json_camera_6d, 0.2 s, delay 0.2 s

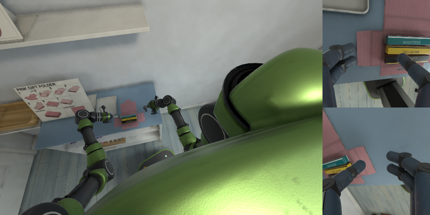R -95 30 918, -37 39 84, 92 26 28, 33, tips 0 -26 145, 12 24 147, -12 24 147. L -362 89 881, 17 20 96, 96 -24 -12, 66, tips 0 43 146, 12 -40 147, -12 -39 147. Base. Camera 893, 0 -46 -89
{"right": {"position": [-0.095, 0.030, 0.918], "rotation": [0.113, -0.881, 0.459, 0.922, 0.265, 0.282], "gripper": 0.033, "thumb": [0.000, -0.026, 0.145], "index": [0.012, 0.024, 0.147], "middle": [-0.012, 0.024, 0.147]}, "left": {"position": [-0.362, 0.089, 0.881], "rotation": [-0.208, -0.949, 0.238, 0.963, -0.242, -0.121], "gripper": 0.066, "thumb": [0.000, 0.043, 0.146], "index": [0.012, -0.040, 0.147], "middle": [-0.012, -0.039, 0.147]}, "base": [0.000, 0.000, 0.000]}

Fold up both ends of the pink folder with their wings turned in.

{"right": {"position": [-0.126, 0.036, 0.907], "rotation": [-0.051, -0.886, 0.460, 0.937, 0.117, 0.329], "gripper": 0.033, "thumb": [0.000, -0.025, 0.145], "index": [0.012, 0.024, 0.147], "middle": [-0.012, 0.024, 0.147]}, "left": {"position": [-0.378, 0.096, 0.893], "rotation": [-0.214, -0.912, 0.349, 0.945, -0.284, -0.162], "gripper": 0.052, "thumb": [0.000, 0.037, 0.146], "index": [0.012, -0.033, 0.147], "middle": [-0.012, -0.032, 0.147]}, "base": [0.000, 0.000, 0.000]}
